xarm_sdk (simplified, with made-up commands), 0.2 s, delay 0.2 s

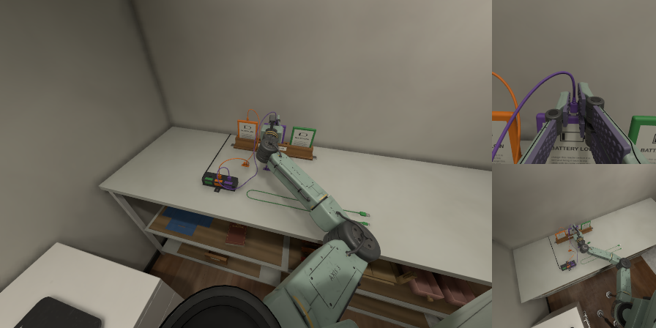R 864 -403 190, 82 -57 1, -57 -82 3, 10. Base. Head -20 41. Camera 234 -28 544, 71 -26 -66, -34 -94 0
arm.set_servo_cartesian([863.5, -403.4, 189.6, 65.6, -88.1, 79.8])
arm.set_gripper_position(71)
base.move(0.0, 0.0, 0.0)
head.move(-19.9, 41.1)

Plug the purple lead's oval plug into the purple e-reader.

arm.set_servo_cartesian([865.8, -404.7, 171.9, 159.7, -86.3, -14.2])
arm.set_gripper_position(0)
base.move(-0.1, 0.0, 0.0)
